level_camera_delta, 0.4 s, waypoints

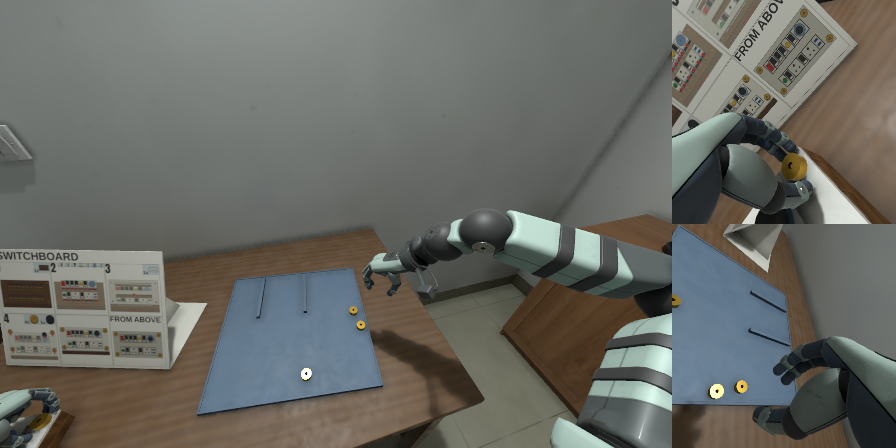R 107 439 348, 0 100 -1, -87 0 49, 35, tips 13 15 104, 20 63 105, 5 63 105, -9 34 56. L -578 567 128, 1 100 -1, 6 -1 -100, 31, tips 12 -18 104, 20 -62 105, 5 -62 106, -9 -34 55. Base. Camera 1411, 0 58 81, 100 0 0

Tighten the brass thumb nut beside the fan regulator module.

R500501502500500500501t500500500i500499500m500500500r500500499 L501500503500406501493t500497500i500505500m500505499r500500499 B500500500
